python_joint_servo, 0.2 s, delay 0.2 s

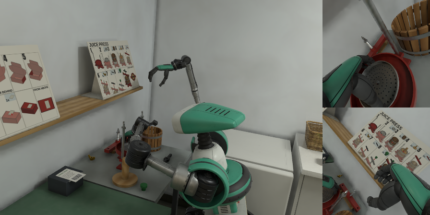R joints 150 70 -62 80 98 -99 1, 458 -406 449, 36 12 -92, 88 29 38, 49, tips 15 15 124, 21 79 125, 4 79 125, -12 80 122, -27 82 110. L joints 121 -4 -90 77 76 -61 49, 531 -242 86, 1 -8 -100, -77 64 -6, 96, tips 16 25 117, 21 -112 120, 4 -113 122, -13 -110 120, -28 -107 100. Torso joints 112. Base. Camera 93 1195 775, 19 -94 -28, -97 -22 7
right.servo_j([2.616, 1.226, -1.080, 1.396, 1.711, -1.727, 0.016])
right.gripper.move(0.049)
right.move_thumb(0.015, 0.015, 0.124)
right.move_index(0.021, 0.079, 0.125)
right.move_middle(0.004, 0.079, 0.125)
right.move_ring(-0.012, 0.080, 0.122)
right.move_little(-0.027, 0.082, 0.110)
left.servo_j([2.115, -0.065, -1.571, 1.351, 1.321, -1.059, 0.860])
left.gripper.move(0.096)
left.move_thumb(0.016, 0.025, 0.117)
left.move_index(0.021, -0.112, 0.120)
left.move_middle(0.004, -0.113, 0.122)
left.move_ring(-0.013, -0.110, 0.120)
left.move_little(-0.028, -0.107, 0.100)
torso.move(0.112)
base.move(0.000, 0.000, 0.000)

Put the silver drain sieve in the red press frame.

right.gripper.move(0.050)
right.move_thumb(0.015, 0.014, 0.124)
right.move_index(0.021, 0.080, 0.125)
right.move_little(-0.027, 0.082, 0.109)
left.servo_j([2.113, -0.065, -1.573, 1.355, 1.317, -1.057, 0.863])
left.move_thumb(0.011, -0.009, 0.125)
left.move_index(0.017, -0.094, 0.125)
left.move_middle(0.006, -0.094, 0.125)
left.move_ring(-0.010, -0.098, 0.123)
